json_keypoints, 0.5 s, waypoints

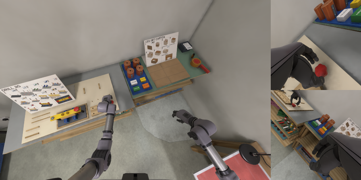R 310 -320 188, 0 0 -100, 82 57 0, 22, tips 15 29 124, 22 66 126, 5 65 125, -11 40 66, -27 38 60. L 484 242 61, 0 0 -100, -99 -13 0, 47, tips 15 -16 124, 23 -78 126, 5 -78 125, -11 -40 66, -27 -38 59. Base. Head 0 66. Camera 220 0 928, 41 0 -91, 0 -100 0
{"right": {"points": [310.1, -319.4, 307.5, 292.9, -331.6, 187.6, 327.2, -307.6, 187.5], "thumb": [14.9, 28.7, 124.1], "index": [22.1, 65.9, 125.5], "middle": [5.0, 65.1, 125.3], "ring": [-11.3, 40.3, 66.1], "little": [-27.1, 37.7, 59.5]}, "left": {"points": [483.7, 241.2, 180.8, 450.3, 237.2, 60.8, 516.8, 246.0, 60.7], "thumb": [15.3, -15.9, 124.1], "index": [23.3, -77.6, 125.5], "middle": [5.0, -78.3, 125.0], "ring": [-11.3, -39.9, 65.6], "little": [-27.1, -37.7, 59.2]}, "base": [0.0, 0.0, 0.000], "head": [0.000, 1.149]}

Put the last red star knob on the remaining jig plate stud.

{"right": {"points": [310.0, -319.4, 307.6, 293.0, -331.4, 187.6, 326.9, -307.6, 187.5], "thumb": [15.0, 29.4, 124.1], "index": [22.6, 66.7, 125.3], "middle": [5.0, 65.0, 125.1], "ring": [-11.4, 40.3, 65.8], "little": [-27.3, 37.5, 58.9]}, "left": {"points": [483.3, 241.1, 164.6, 457.5, 238.2, 44.6, 509.1, 245.0, 44.6], "thumb": [14.8, -21.5, 124.2], "index": [22.0, -68.6, 125.5], "middle": [5.0, -68.7, 125.0], "ring": [-11.4, -39.8, 65.3], "little": [-27.4, -37.8, 59.4]}, "base": [0.1, 0.1, 0.000]}
